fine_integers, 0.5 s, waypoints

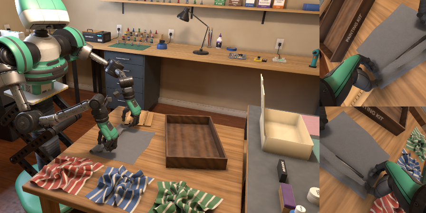R 508 -185 784, -42 -3 -91, 90 8 -42, 30, tips 15 24 124, 23 70 125, 6 69 125, -10 41 65, -21 39 59. L 507 50 786, -42 3 -91, -90 8 43, 30, tips 15 -24 124, 24 -69 125, 6 -70 125, -10 -41 66, -22 -40 58. Base. Camera 1040 -1003 1425, -29 86 -42, 94 34 4
50828,-18455,78435,-18940,-20775,4527,3048,1509,2403,12403,2350,6958,12543,620,6944,12546,-962,4071,6475,-2145,3938,5917,50676,5039,78618,18975,-20681,-4585,3024,1488,-2430,12417,2358,-6938,12506,640,-6970,12519,-960,-4068,6567,-2161,-4009,5843,0,0,0

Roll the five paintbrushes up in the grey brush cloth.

52049,-18818,81392,-19575,-21487,3374,3526,1510,2154,12403,2347,7210,12537,620,7178,12546,-961,3974,6636,-2080,3968,5855,51954,5400,81443,19615,-21376,-3432,3498,1491,-2191,12418,2358,-7177,12506,637,-7225,12522,-968,-4076,6518,-2161,-3909,5942,-2,7,-2
